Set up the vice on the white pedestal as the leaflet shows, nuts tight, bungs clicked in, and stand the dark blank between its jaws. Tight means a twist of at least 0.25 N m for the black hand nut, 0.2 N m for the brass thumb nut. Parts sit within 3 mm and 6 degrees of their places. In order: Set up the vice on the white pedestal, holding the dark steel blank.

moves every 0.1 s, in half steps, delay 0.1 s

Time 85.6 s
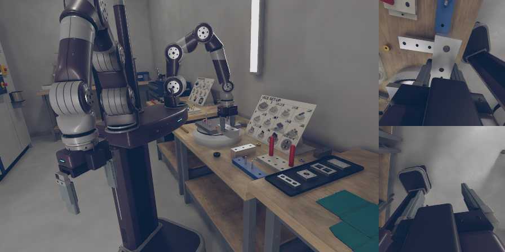C518 R442575357500600501449501414094e438467404 L548594521501600498407500463048e521474522

L473462602
L473462602
L470462601
L468460602
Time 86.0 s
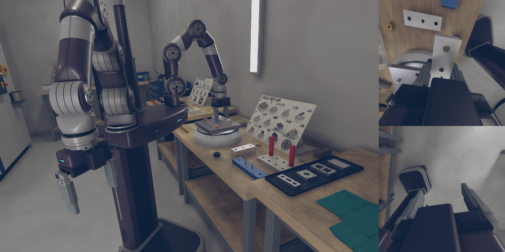C518 R442575357500600501449501414094e438468404 L543586543501600498407500463048e512468534

L468460600
L466462601502500499500
L464470601
L464480601
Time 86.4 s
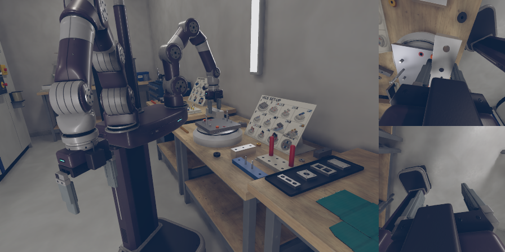C518 R442575357500600501449501414094e438467404 L535579564502600498407501463048e504465541

L461494600
L462506598
L468510580
L475508556502498499500
